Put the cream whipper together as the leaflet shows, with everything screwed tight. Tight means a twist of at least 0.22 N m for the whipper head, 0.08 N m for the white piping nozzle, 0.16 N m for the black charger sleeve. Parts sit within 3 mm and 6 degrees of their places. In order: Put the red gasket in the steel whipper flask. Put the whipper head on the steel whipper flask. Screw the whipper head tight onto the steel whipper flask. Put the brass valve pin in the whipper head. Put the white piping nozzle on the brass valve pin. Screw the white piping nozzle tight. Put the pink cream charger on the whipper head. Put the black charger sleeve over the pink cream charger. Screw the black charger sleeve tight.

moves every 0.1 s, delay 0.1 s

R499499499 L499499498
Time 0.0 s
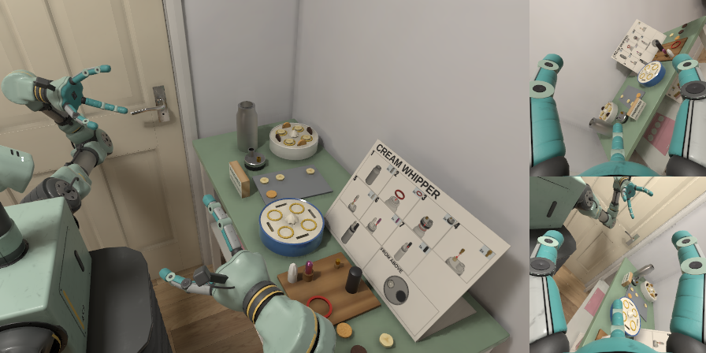C538 R474619359439511578574474562142t500418647i571541647m429541647e492678298 L400606464598507482481529406142t500582647i571459647m429459647e362663499

R499498499 L499497498
R499494499e500495500 L499494498e501496500
R499488498e500489500 L499488499e501490500
R499481498e500482500 L499481499e501484500
R499475498e500477500 L499475499e500478500
R499470498e501472500 L499470498e499473500
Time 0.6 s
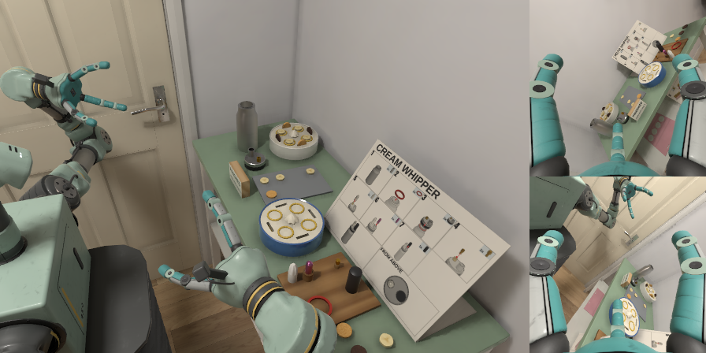C538 R474616359439511578574474562142t500418647i571541647m429541647e492675298 L400603464598508482481529406142t500582647i571459647m429459647e362660499

R499468498e501470500 L499468498e499471500
R499469499e501470500 L499468498e499471500
R499471499e500472500 L499470498e500473500
R499470499e500472500 L500470499e500472500
R499470498e500472500 L500470499e501473500
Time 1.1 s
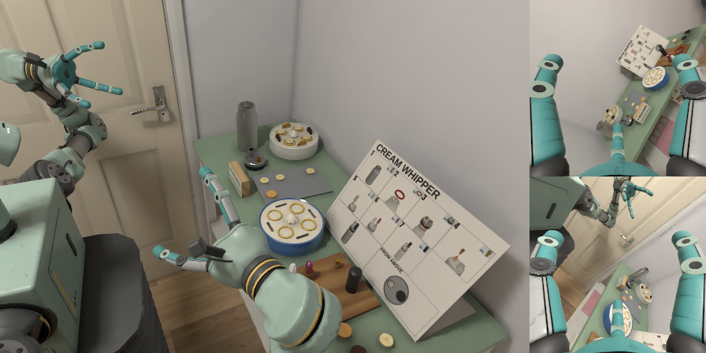C538 R474604359439511578574474562142t500418647i571541647m429541647e493663298 L400590464598508482481529406142t500582647i571459647m429459647e361648499

R499470498e500472500 L499470499e501472500
R499473498e499474500 L499472498e502474500
R499473499e499474500 L499472498e502474500
R499472499e500473500 L499471498e501474500
R499471499e500472500 L499471498e500473500
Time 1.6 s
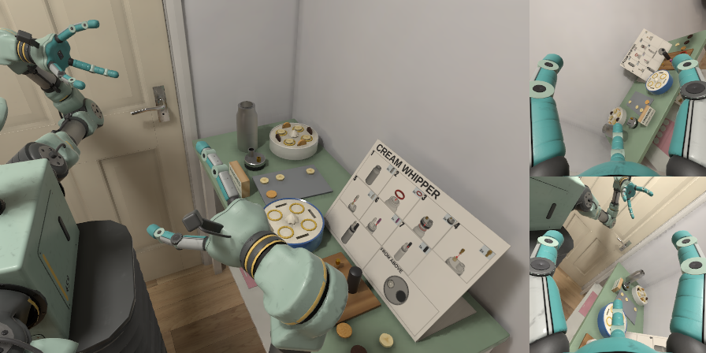C538 R474592359439511578574474562142t500418647i571541647m429541647e493651298 L400579464598508482481529406142t500582647i571459647m429459647e361636499

R499471498e500472500 L499471498e500473500
R499471498e500472499 L499471498e501474500
R499472498e500473499 L499472498e502474500
R499474498e500475499 L499473499e502476500
R500475498e500476500 L499475499e501477500
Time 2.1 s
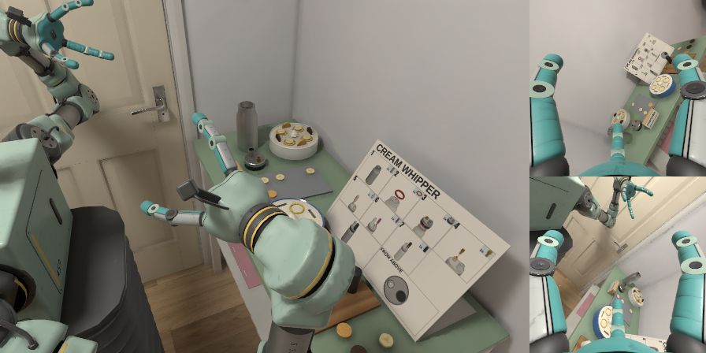C538 R474580359439511578574474562142t500418647i571541647m429541647e493639298 L400567464598508482481529406142t500582647i571459647m429459647e361624499

R500475498e500476500 L499475499e501478500
R499474499e500476500 L499474498e501477500
R499474499e499476500 L499474498e501476500
R498476498e498477499 L499476498e502478499
R499481498e497481499 L499480498e504482499
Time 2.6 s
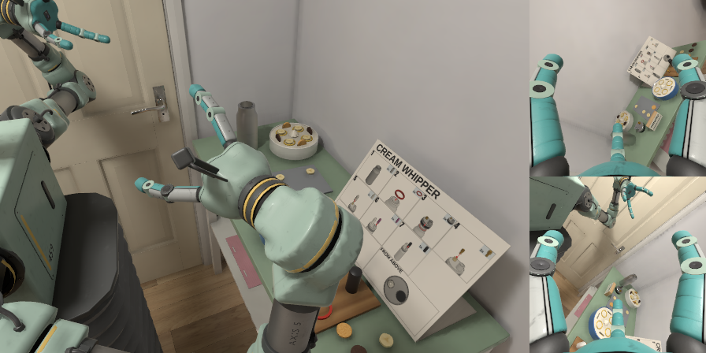C538 R474570359439511578574474562142t500418647i571541647m429541647e493629298 L400556464598508482481529406142t500582647i571459647m429459647e361614499

R499486498e498487499 L499485498e504487499
hold
hold
hold
hold
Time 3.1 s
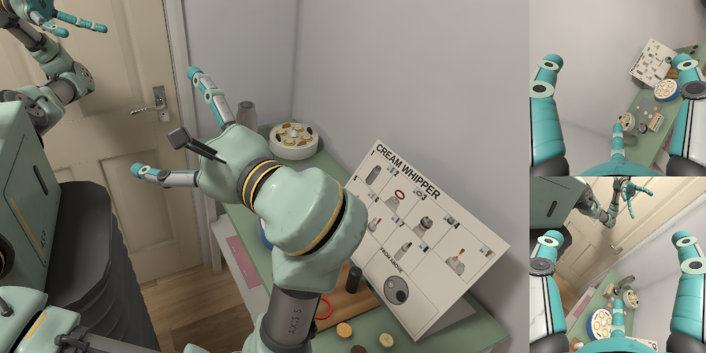C538 R474565359439511578574474562142t500418647i571541647m429541647e492624298 L400551464598507482481529406142t500582647i571459647m429459647e362609499

hold
L499497498t500499500i499501500m501501500
L498492497497501500500t500491500i492505500m508505500
L499486497492502500500t500488500i490506500m510506500
L504478497484505502500t500489500i490505500m510505500
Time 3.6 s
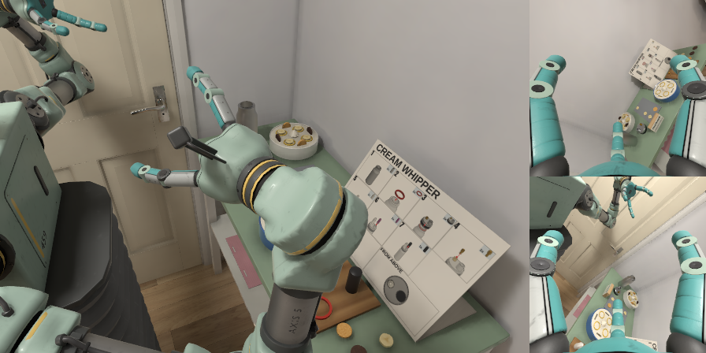C538 R474565359439511578574474562142t500418647i571541647m429541647e492624298 L400550464598507481480527406137t500577647i566462647m434462647e362608499

L510473498476508504500t500498501i496502501m504502501
L517474495469513508500t500488503i482510503m518510503
L522478491464517512500t500501500i499501500m501501500
L525484486463520515500t500501498
L526488483463522517500t500502499i501500499m499500499
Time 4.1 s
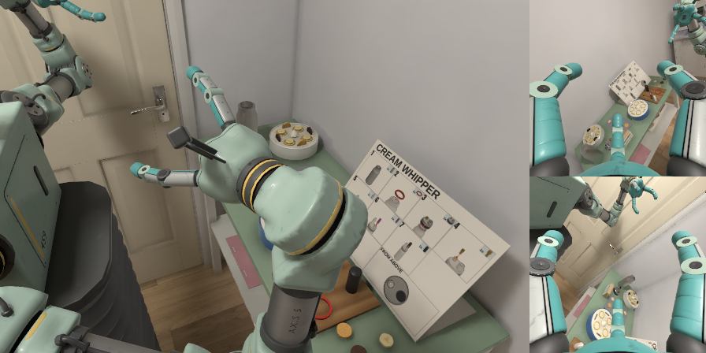C538 R474565359439511578574474562142t500418647i571541647m429541647e492624298 L406541461593507463465487407110t500566648i553469649m447469649e362604500

L525493481464523518500t500486501i482510500m518510500
L524496481465523520500t500499500i502498499m498498499
L523498482466522521500
L522498483466522522500
L521499485466521522500t500503499i506497499m494497499
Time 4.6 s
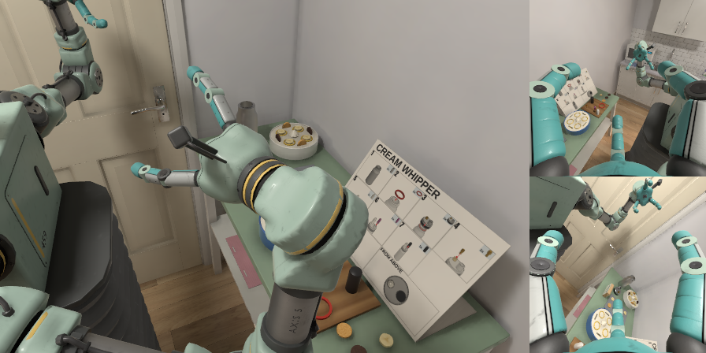C538 R474565359439511578574474562142t500418647i571541647m429541647e492624298 L416539454574504433451434442113t500566647i555468647m445468647e369606500

L521499487465521522500e536524494
L521499490466520523500e537527492
L522499492466520524500
L523500495466519525500
L525501497466519525500
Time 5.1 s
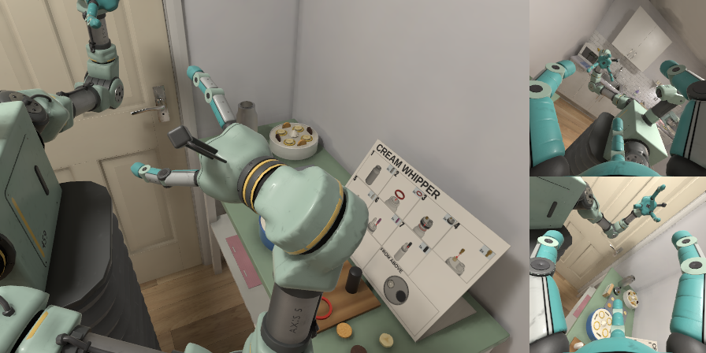C538 R475565359439511578574474562142t500418647i571541647m429541647e492623298 L425539449553486416470405497119t500568647i559466647m441466647e382615498

L526503499466518525500
L529504501466518526500
L531507503466517527500
L533509505466516527500
L536512506467516527500
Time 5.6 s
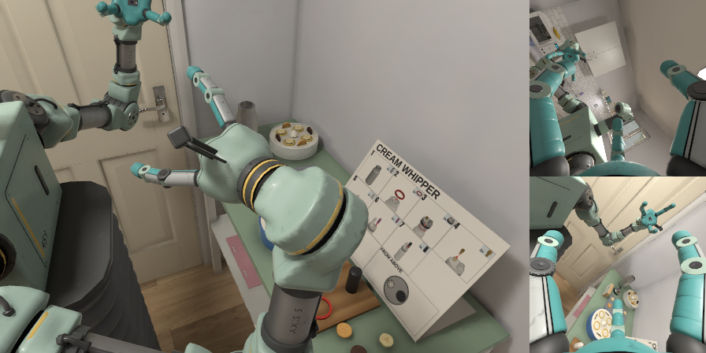C538 R474565359439511578574474562142t500418647i571541647m429541647e492623298 L437541450540461417512412547119t500568647i559466647m441466647e392628492

L538515507467516527500
L541519507467515528500
L542524506467515529500e503532477
L544529505467514529500e500531477
L545533503467514529500
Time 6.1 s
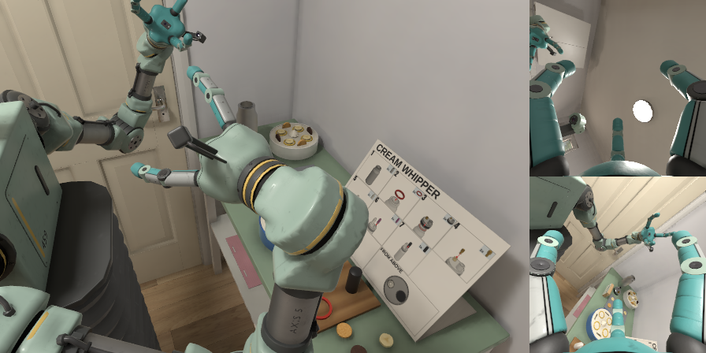C538 R474565359439511578574474562142t500418647i571541647m429541647e492623298 L454548453543441432553456572119t500568647i559466647m441466647e395642483

L547538501467514529500
L547543498467514530500
L547548494468513530500
L547553491468513531500
L546557486468512531500
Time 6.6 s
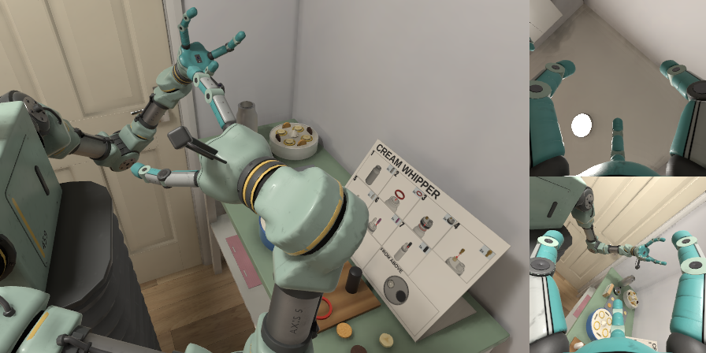C538 R474565359439511578574474562142t500418647i571541647m429541647e492623298 L475565454559435452573519565119t500568647i559466647m441466647e391653475

L544561482469512531500
L541564476470511530500
L538565472471510530500
L534565467472509529500
L530565463474508529500
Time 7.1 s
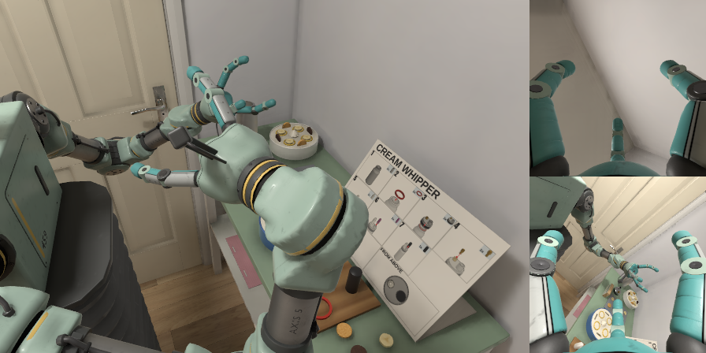C538 R474565359439511578574474562142t500418647i571541647m429541647e492623298 L494592446579447468562572532119t500568647i559466647m441466647e386656473

L525565459475508528500
L522564456476507528500
L518563452477506527500
L514561448478505527500e520504491
L510559443479503526500e522510484
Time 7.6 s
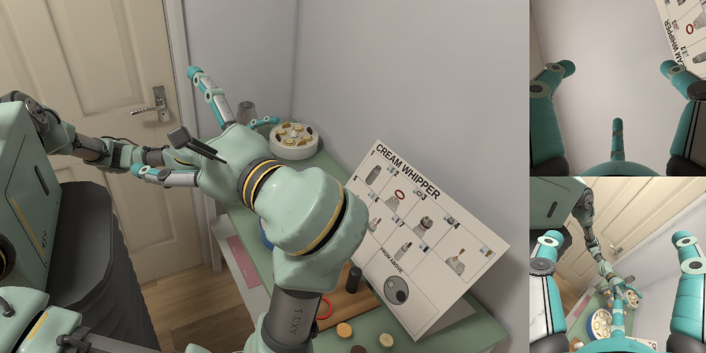C538 R474565359439511578574474562142t500418647i571541647m429541647e492623298 L504620429592471474529596496119t500568647i559466647m441466647e388656473

L506556440480502526500e523515476
L502552436480500525500e523523463
L498547434481499523500
L495538434482497520500
L492528440485495517500
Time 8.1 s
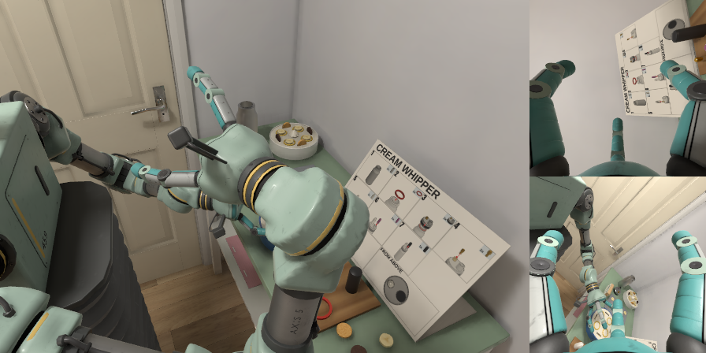C538 R475565358439511578574474562142t500418647i571541647m429541647e492623298 L507644404597498478495594466119t500568647i559466647m441466647e396663461

L492517452488494512500
L493508467492495508500e505517456
L496502482e504508475
L497500493498498502500e504502490
Le502500498
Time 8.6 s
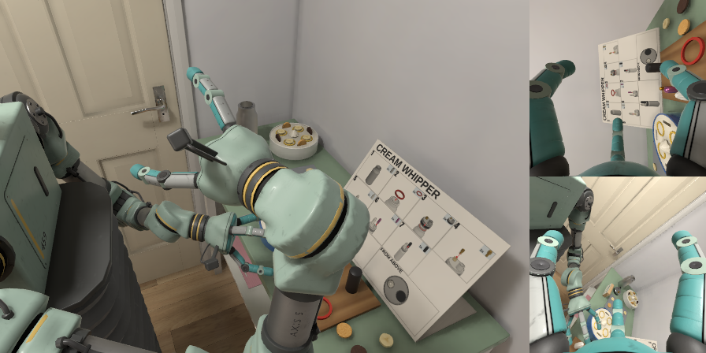C538 R475565358439511578574474562142t500418647i571541647m429541647e492623298 L505650387598509484484587453119t500568647i559466647m441466647e398674439

hold
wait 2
L499498500
hold
B503504506
B509511517
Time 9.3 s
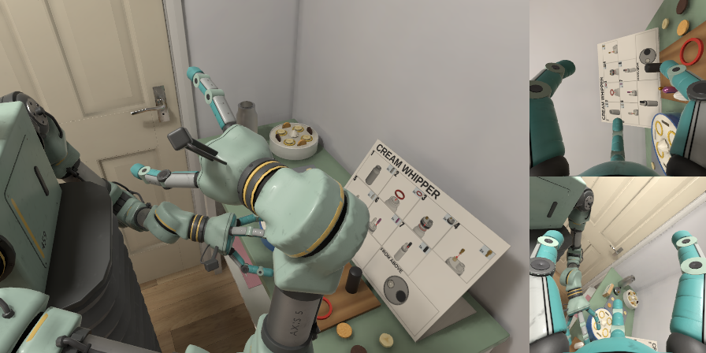C538 R475565358439511578574474562142t500418647i571541647m429541647e492623298 L505650387598509484484586452119t500568647i559466647m441466647e399674438

B517519531
B523526543
B529534554
B533540563
B537545571
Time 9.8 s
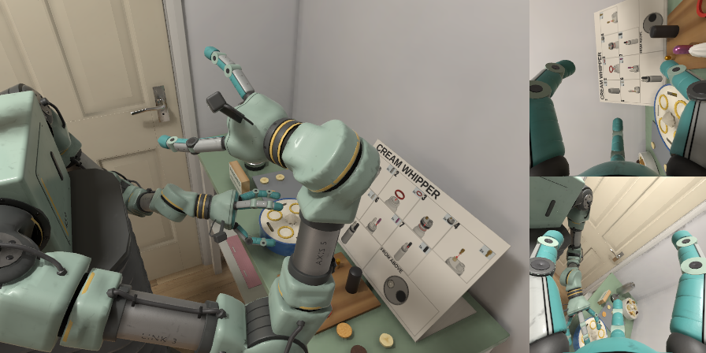C538 R479565382430511571566474570142t500418647i571541647m429541647e503623325 L505650414599510496490586451119t500568647i559466647m441466647e394674453

B539549577
B540552581
B541552582
B541552581
B540550578
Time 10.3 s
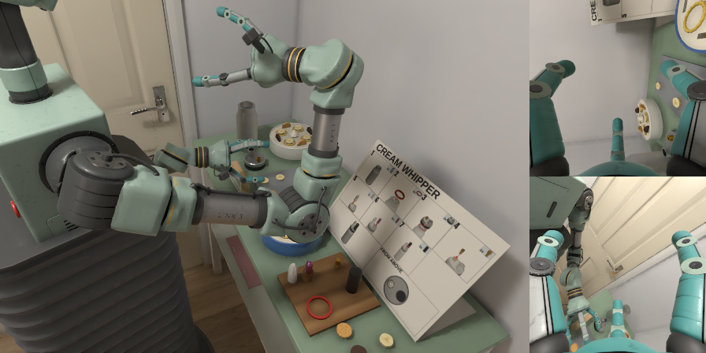C538 R477565438414511549545474585142t500418647i571541647m429541647e516623389 L494650476597509523504586450119t500568647i559466647m441466647e376674483

B537546573
B533541566
B529536557
B524529546
B518521534
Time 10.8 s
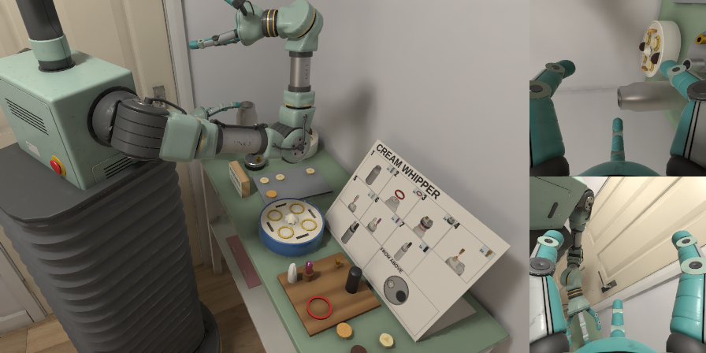C538 R462565488404511526522474594142t500418647i571541647m429541647e513623449 L469650529588509546516586452119t500568647i559466647m441466647e354674505

B511513521
hold
hold
hold
hold
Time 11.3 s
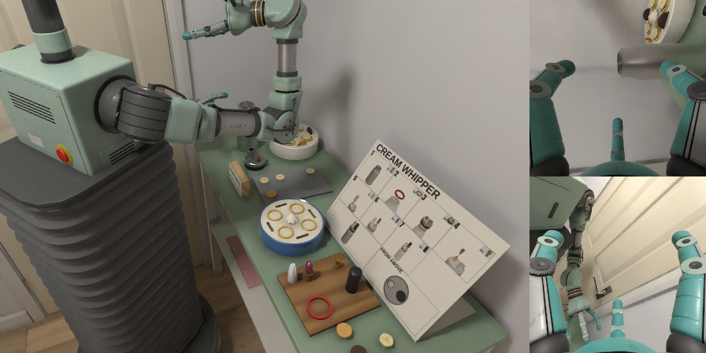C538 R456565500403511519516474595142t500418647i571541647m429541647e509623465 L460650541585509552519586453119t500568647i559466647m441466647e347674510

hold
hold
hold
hold
hold
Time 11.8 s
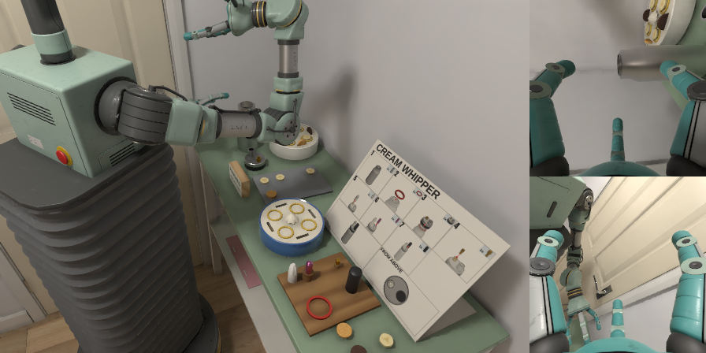C538 R456565500403511519516474595142t500418647i571541647m429541647e509623465 L461650541585509552519586453119t500568647i559466647m441466647e347674511

hold
hold
hold
hold
hold
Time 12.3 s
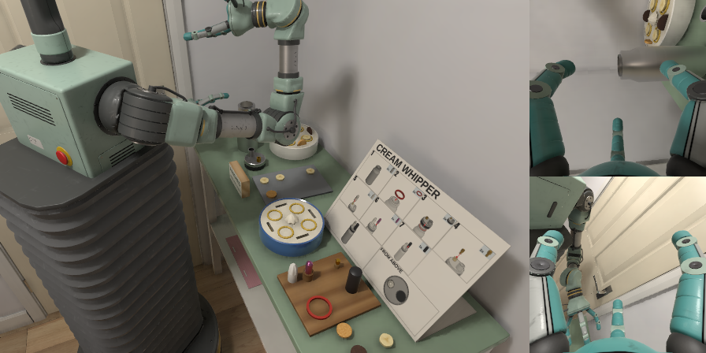C538 R457565499403511520516474595142t500418647i571541647m429541647e509623465 L461650541585509552519586453119t500568647i559466647m441466647e347674510

hold
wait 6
R499499498t500501500i499500500m501500500
R502501494498502497500t500509500i492496500m508496500
R507505488495504493500t500512500i490494500m510494500
R517512480490508486500t500511500i491494500m509494500
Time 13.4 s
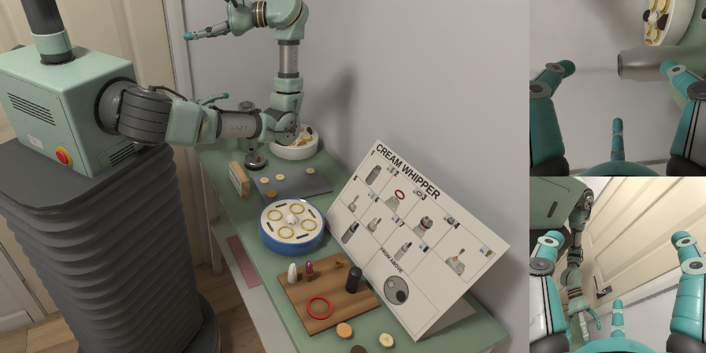C538 R457565499403512520516474595142t500421647i568540647m432540647e509623465 L461650541585509552519586453119t500568647i559466647m441466647e347674510

R526519472484511480500t500508499i491495499m509495499
R536525463479516475500t500506500i491495500m509495500
R542528456475520473500t500505500i491495500m509495500e539461425
R546529450473523472500t500506500i490494500m510494500e533458419
R546529447471526474500t500507500i490494500m510494500
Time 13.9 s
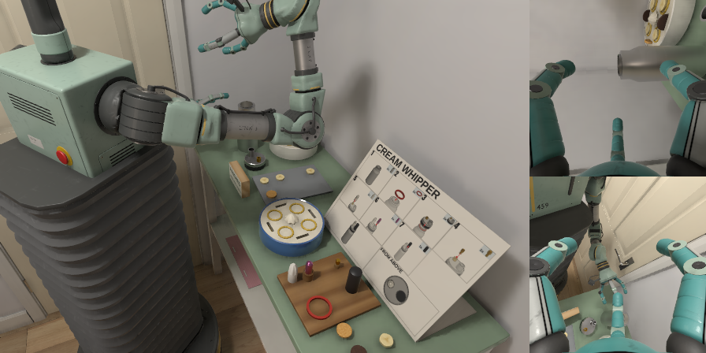C538 R469574488415543530528490595109t500435647i553531647m447531647e523613444 L461650541585509552519586453119t500568647i559466647m441466647e347674510

R545529444470528476500t500508500i490494500m510494500
R543530442470529478500t500508500i490494499m510494499
R541531439471530480500t500508500i491495497m509495497e497461402
R539534438472530482500t500508500i496497499m504497499e487465406
R537537437474529485500t500508500i497498498m503498498e478471409
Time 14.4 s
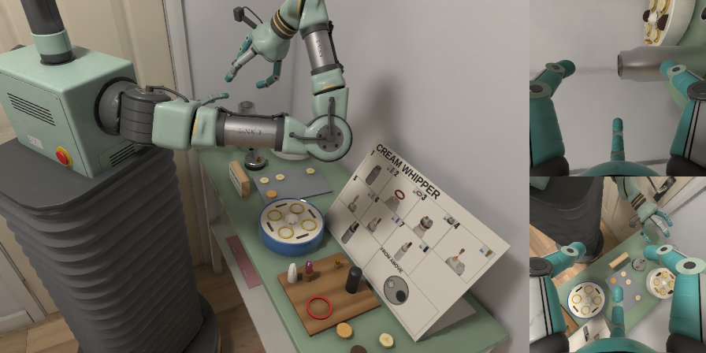C538 R489588465449580530564512576079t500447647i538522646m462522646e529596406 L461650541585509552519586453119t500568647i559466647m441466647e347674511

R535540438476528487500t500503499
R533543438478526488500t500507499i488493496m512493496
R531546439480524488500t500503500i500500499m500500499
R528548439482521489500t500505498
R525550440484518490500t500502497
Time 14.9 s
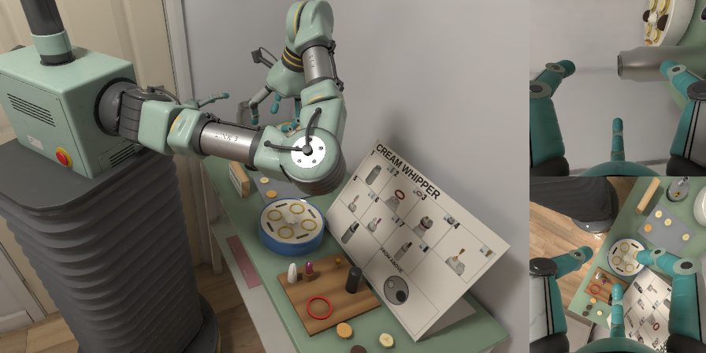C538 R506607439475596514590518539059t500456646i530517642m470517643e516583369 L461650541585509552519586453119t500568647i559466647m441466647e347674511

R524552441486516490500
R523553442488514490500
R521555442490512489500
R520556443491511489500e467495473
R518557443492509487500e469501475
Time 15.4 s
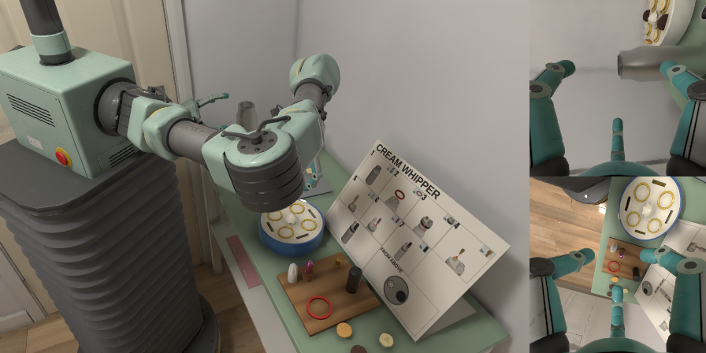C538 R517629414490600499599510513066t500458643i535520643m465520643e497572349 L461650541585509552519586453119t500568647i559466647m441466647e347674511

R517557443493508486500e472504479
R517556443495506484500e470507478
R517556445497504484500e472511480
R517556453500503489500e479517483
R516557462504501496500e489522490
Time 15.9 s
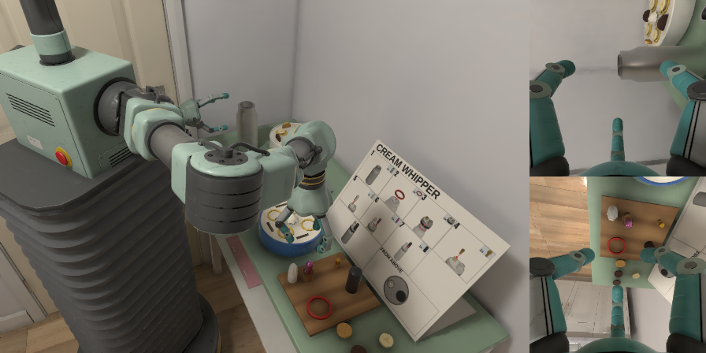C538 R526654389509599490600491502066t500458643i535520643m465520643e484573339 L461650541585509552519586453119t500568647i559466647m441466647e347674511

R516557472506501504500e505525499
R514555480507500509500e513526504
R511544488506500511500
R507532493505500509500
R503516497
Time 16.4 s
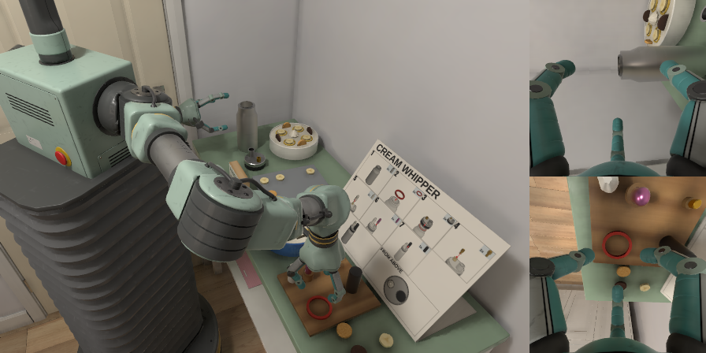C538 R533678378505600497600495500066t500458643i535520643m464520643e485583338 L461650541585509552519586453119t500568647i559466647m441466647e347674511

R500506499
R498500500
R498499500500500500500
R499498500
hold
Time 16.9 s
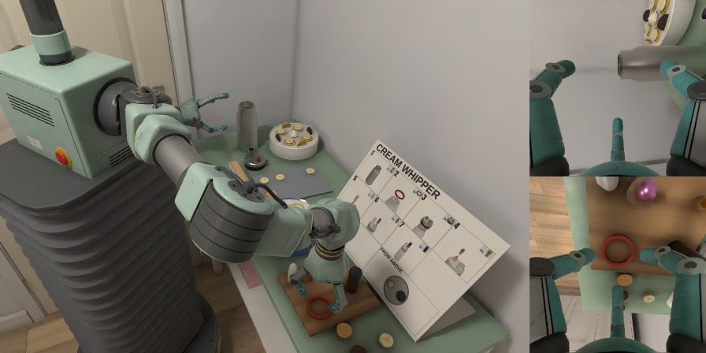C538 R533682377500600500600500500066t500458643i535520643m464520643e488585339 L460650541585509552519586453119t500568647i559466647m441466647e347674511

R499501500
R499506499
R499514499
R499522499
R498525500e509515505
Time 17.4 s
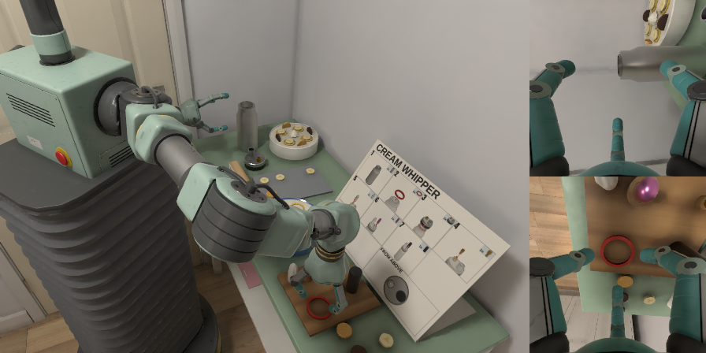C538 R534684377500600500600500500066t500458643i535520643m464520643e489586340 L461650541585509552519586453119t500568647i559466647m441466647e347674511

R499523499
R499517500
R499512499
R498509500
R498507500
